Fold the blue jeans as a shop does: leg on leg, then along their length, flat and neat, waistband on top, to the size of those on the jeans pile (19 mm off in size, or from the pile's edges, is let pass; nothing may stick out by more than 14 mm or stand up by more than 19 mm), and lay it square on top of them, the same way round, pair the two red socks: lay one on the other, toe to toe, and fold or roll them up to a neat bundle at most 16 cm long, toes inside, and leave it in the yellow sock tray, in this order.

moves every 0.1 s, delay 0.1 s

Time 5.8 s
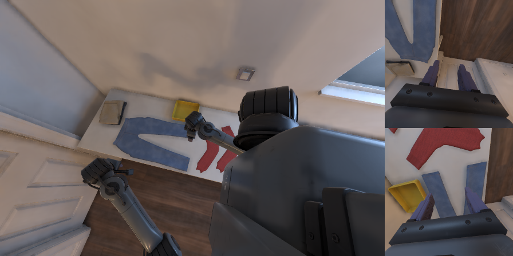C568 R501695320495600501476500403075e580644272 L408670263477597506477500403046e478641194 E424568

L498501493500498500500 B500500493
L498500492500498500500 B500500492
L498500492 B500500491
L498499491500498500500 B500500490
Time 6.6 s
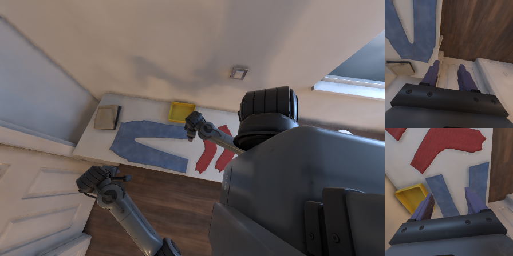C568 R501695320495600501476500403075e580644272 L406671255476597504483500401046e479643190 E424568

L498500488499498500500 B500500487
L497500487499498500500 B500500486
L497500487500497500500 B500500485
L498500486500497500500 B500500485
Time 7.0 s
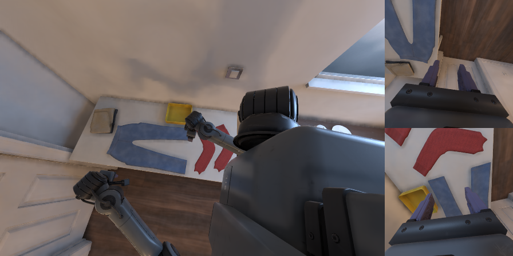C568 R501695320495600501476500403075e580644272 L405671250476597503487500401046e479644187 E424568

L498500485500497500500 B500500485
L498500484500496500500 B500500484
L499501484500496500500 B500500483
L499500484500497500500 B500500483
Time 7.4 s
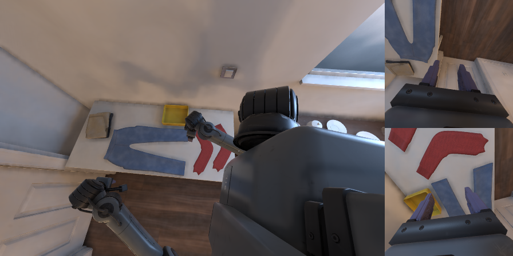C568 R501695320495600501476500403075e580644272 L404671243476597502492500400046e480645183 E424568

L498500483500497500500 B500500482
L498500482500496500500 B500500482
L499500482500496500500 B500500481
L499500482500496500500 B500500481
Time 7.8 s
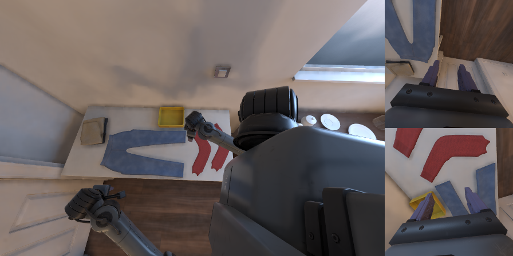C568 R501695320495600501476500403075e580644272 L403671235476597501497500400046e481646179 E424568

L500500482500496500500 B500500480
L500500481500496500500 B500500480
L500500480500496500500 B500500480
L500500480500496500500 B500500479
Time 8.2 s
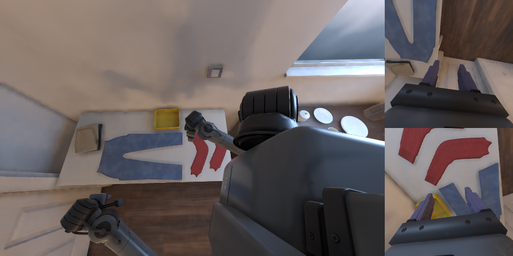C568 R501695320495600501476500403075e580644272 L403671227476597499504500400046e483647174 E424568

L501500480500495500500 B500500478
L502500479500495500500 B500500478
L502500478500496500500 B500500478
L502500479500496500500 B500500478
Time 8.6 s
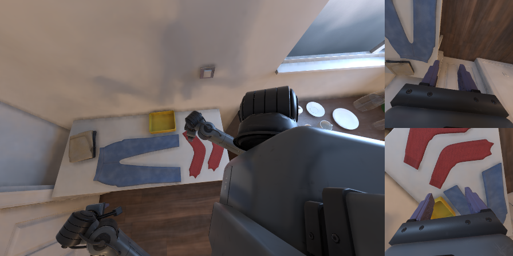C568 R501695320495600501476500403075e580644272 L404671218476597498511500401046e486648169 E424568

L502500479499495500500 B500500478
L502500478499495500500 B500500477
L503501477500496500500 B500500476
L504500478500496500500 B500500476
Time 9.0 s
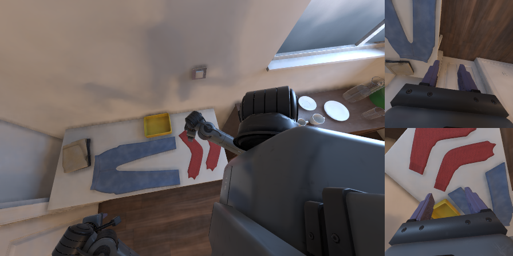C568 R501695320495600501476500403075e580644272 L404671208476597495518500402046e488649164 E424568

L505500478500495500500 B500500477
L504500478500495500500 B500500477
L505501477500495500500 B500500476
L505500477500495500500 B500500475
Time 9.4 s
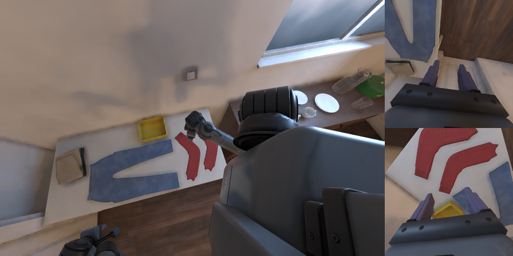C568 R501695320495600501476500403075e580644272 L406671198476597494525500403046e492650160 E424568

L506500478500495499500 B500500475
L506499478500495500500 B500500476
L507500477500495500500 B500500476
L508500477500495500500 B500500475
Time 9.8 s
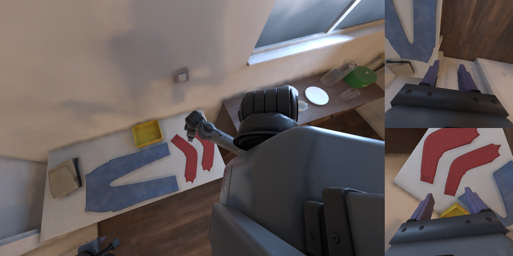C568 R501695320495600501476500403075e580644272 L409671188477597492532500405046e497650155 E424568

L508500478500495500500 B500500475
L508500479500495500500 B500500476
L509501478499495500500 B500500476
L509500478499495500500 B500500475
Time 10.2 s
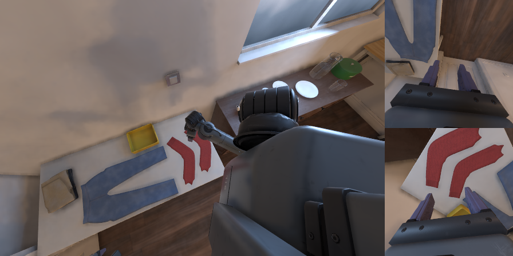C568 R501695320495600501476500403075e580644272 L413671178478597491539501408046e502650152 E424568

L509500478500495500500 B500500475
L510500479500495500500 B500500475
L510500479500495500500 B500500476
L510500479500495500500 B500500476
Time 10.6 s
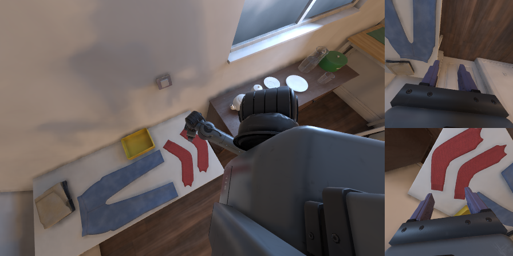C568 R501695320495600501476500403075e580644272 L417671168478597489546500411046e508650148 E424568

L511500480500495499500 B500500476
L511500481500495499500 B500500476
L511500481500495500500 B500500476
L512500481500496500500 B500500476
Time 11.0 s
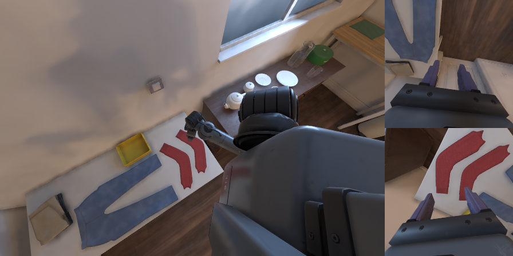C568 R501695320495600501476500403075e580644272 L422671159480597487553500415046e514650146 E424568

L512500481500496500500 B500500477
L512500481500495500500 B500500477
L512500482499495500500 B500500477
L513500483499496500500 B500500478
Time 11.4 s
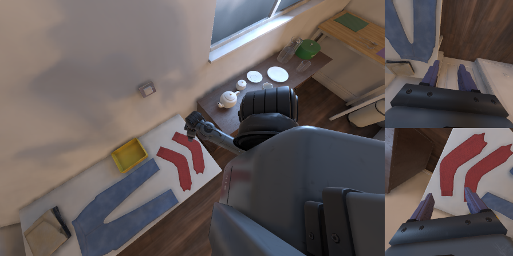C568 R501695320495600501476500403075e580644272 L427671150481597486559500419046e520650145 E424568

L513500482500496500500 B500500478
L513500483500495500500 B500500478
L512500485500495500500 B500500478
L512500485500496500500 B500500479
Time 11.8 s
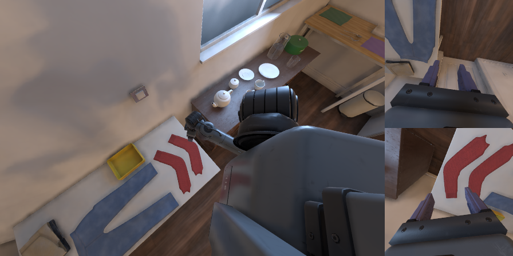C568 R501695320495600501476500403075e580644272 L433671143482597484565500424046e526649145 E424568

L513500485500496500500 B500500480
L513500485500496500500 B500500480
L513500486500496500500 B500500480
L512500486500496500500 B500500481
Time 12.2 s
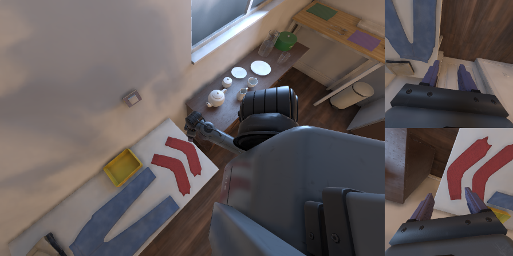C568 R501695320495600501476500403075e580644272 L439671136482597484569500428046e531648146 E424568

L512500487499496500500 B500500481
L512500488499496500500e510497497 B500500481
L512500488500497500500e509498500 B500500482
L512500488500497500500e509498503 B500500483
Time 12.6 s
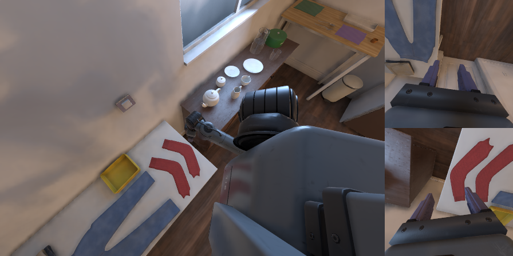C568 R501695320495600501476500403075e580644272 L444671130483597482574500432046e536647146 E424568

L512500489500496500500 B500500484
L512500490500496500500 B500500484
L512500490500497499500 B500500484
L511500491500497499500 B500500485
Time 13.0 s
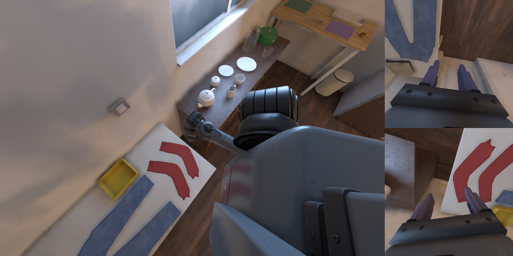C568 R501695320495600501476500403075e580644272 L449671125484597481577500436046e540647148 E424568

L510500491500497500500 B500500486
L510500492500498500500 B500500486
L510500492500498500500 B500500486
L509500492500497500500 B500500487
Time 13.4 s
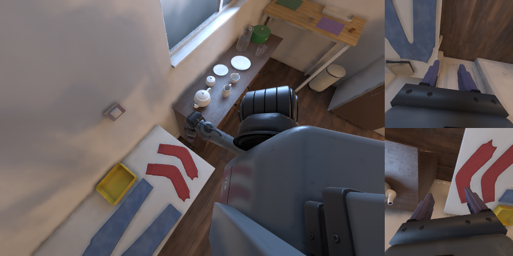C568 R501695320495600501476500403075e580644272 L454671121486597481580500440046e543646150 E424568

L509501493500497500500 B500500488
L509500494500498500500 B500500489
L508500494499498500500 B500500490
L507500494499498500500 B500500491
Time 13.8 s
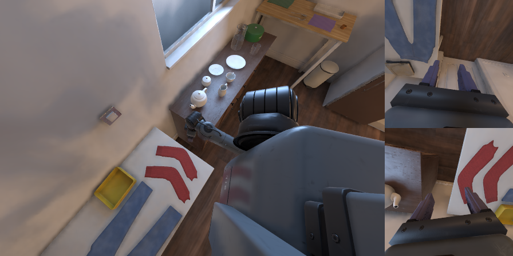C568 R501695320495600501476500403075e580644272 L458671118486597481582500443046e545646153 E424568

L507500495500498500500 B500500491
L507500496 B500500491
L506500496500498500500 B500500492
L505500496 B500500493
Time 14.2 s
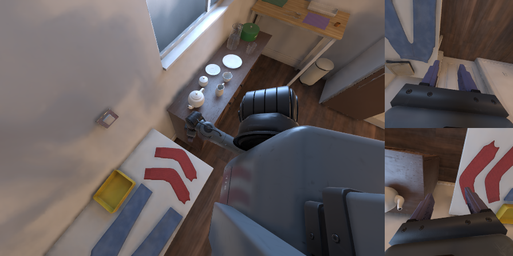C568 R501695320495600501476500403075e580644272 L462671116487597480583500445046e547646155 E424568

L505500496500499500500 B500500494
L504500497500499500500 B500500495
L503500498500499500500 B500500495
L503500498 B500500496
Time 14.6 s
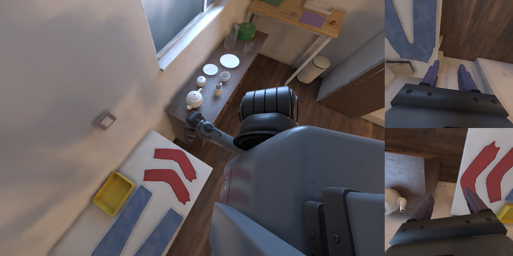C568 R501695320495600501476500403075e580644272 L464671114487597480585500447046e548646156 E424568

L503500498500499500500 B500500497
B500500497
L501500499
L501500499
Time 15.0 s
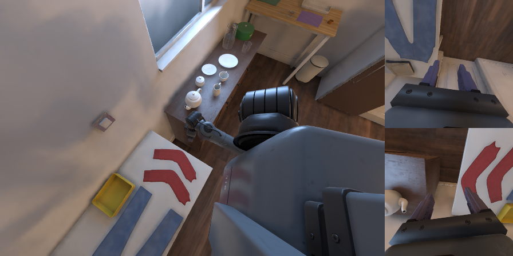C568 R501695320495600501476500403075e580644272 L465671113487597479585500448046e548646156 E424568

hold
hold
L480496501499500500500
L460492502499500501500
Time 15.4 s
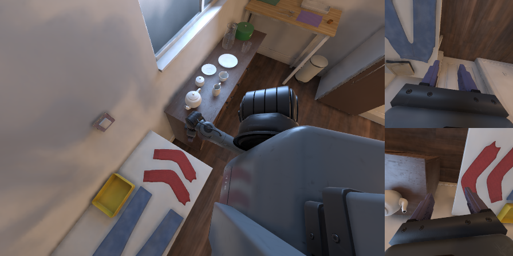C568 R501695320495600501476500403075e580644272 L465671113487597479585500448046e548646157 E424568

L453490501499500501500
L455492502498500501500
L455492502
L454491502499500501500
